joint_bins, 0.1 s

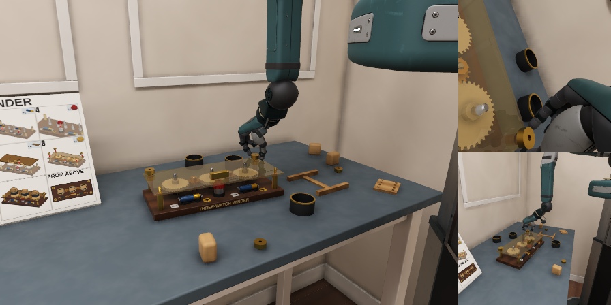R joints 53 69 113 -47 -30, 350 -392 84, -13 -32 -94, 87 -49 5, 18, tips 15 24 124, 15 70 125, 6 44 74. Torso joints 907. Base. Camera 197 525 385, 23 -92 -31, -97 -25 1

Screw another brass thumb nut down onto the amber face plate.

127 129 128 124 118 49 128 128 128 128 128 128 128 128 128 128 128 128 128
